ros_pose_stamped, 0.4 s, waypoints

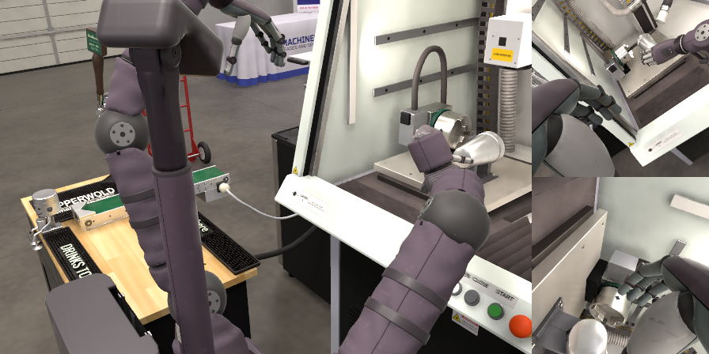R 783 178 315, 93 -2 -36, 3 100 2, 104, tips 15 -18 139, 21 101 141, 4 102 141, -12 102 136, -28 105 121. L 333 360 586, 0 0 -100, -100 0 0, 114, tips 15 24 137, 21 -109 141, 4 -109 140, -13 -110 136, -28 -111 118. Camera -254 -581 820, 49 77 -41, 83 -56 -6
right_pose: {position: {x: 0.7834, y: 0.1785, z: 0.3145}, orientation: {x: 0.018, y: 0.825, z: -0.003, w: 0.565}}
right_gripper: {position: 0.1044}
right_thumb: {thumb_x: 0.0154, thumb_y: -0.0179, thumb_z: 0.1395}
right_index: {index_x: 0.0209, index_y: 0.1012, index_z: 0.1406}
right_middle: {middle_x: 0.0040, middle_y: 0.1018, middle_z: 0.1405}
right_ring: {ring_x: -0.0125, ring_y: 0.1021, ring_z: 0.1359}
right_little: {little_x: -0.0279, little_y: 0.1046, little_z: 0.1209}
left_pose: {position: {x: 0.3332, y: 0.3597, z: 0.5861}, orientation: {x: 0.707, y: -0.707, z: 0.000, w: 0.001}}
left_gripper: {position: 0.1142}
left_thumb: {thumb_x: 0.0150, thumb_y: 0.0244, thumb_z: 0.1374}
left_index: {index_x: 0.0211, index_y: -0.1092, index_z: 0.1406}
left_middle: {middle_x: 0.0040, middle_y: -0.1093, middle_z: 0.1405}
left_ring: {ring_x: -0.0126, ring_y: -0.1100, ring_z: 0.1359}
left_little: {little_x: -0.0281, little_y: -0.1111, little_z: 0.1181}

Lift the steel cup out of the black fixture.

right_pose: {position: {x: 0.7929, y: 0.1783, z: 0.3118}, orientation: {x: -0.001, y: 0.818, z: 0.000, w: 0.576}}
right_gripper: {position: 0.1041}
right_index: {index_x: 0.0209, index_y: 0.1011, index_z: 0.1406}
right_middle: {middle_x: 0.0040, middle_y: 0.1019, middle_z: 0.1405}
right_ring: {ring_x: -0.0125, ring_y: 0.1019, ring_z: 0.1359}
right_little: {little_x: -0.0280, little_y: 0.1046, little_z: 0.1209}
left_pose: {position: {x: 0.3330, y: 0.3598, z: 0.5861}, orientation: {x: 0.707, y: -0.707, z: 0.000, w: 0.001}}
